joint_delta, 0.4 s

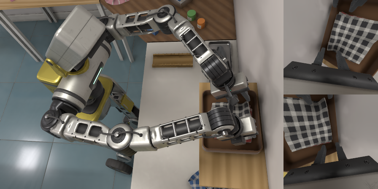R joints 104 4 -88 31 94 -74 -83, 686 -61 374, 43 22 -87, 82 30 48, 31. L joints 109 8 -96 55 84 -80 -24, 644 62 376, 49 5 -87, -82 -30 -48, 37. Torso joints 445. Base. Camera 592 -376 1222, -30 38 -88, 92 34 -17

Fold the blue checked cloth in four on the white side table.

R546541483568530471532500 L538511521529514456511500
